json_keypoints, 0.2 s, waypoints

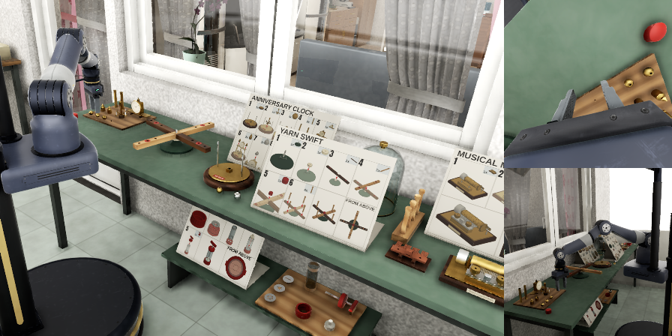R 390 564 818, 0 -1 -100, 0 100 -1, 50. Base. Camera -292 -1427 1529, 58 69 -44, 78 -62 6
{"arm": {"points": [389.3, 564.6, 937.9, 389.8, 528.8, 818.1, 389.9, 599.0, 817.7]}, "base": [0.0, 0.0, 0.000]}

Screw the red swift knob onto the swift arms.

{"arm": {"points": [389.3, 565.1, 937.6, 389.8, 529.2, 817.8, 389.9, 599.5, 817.4]}, "base": [-15.9, 52.1, 0.000]}
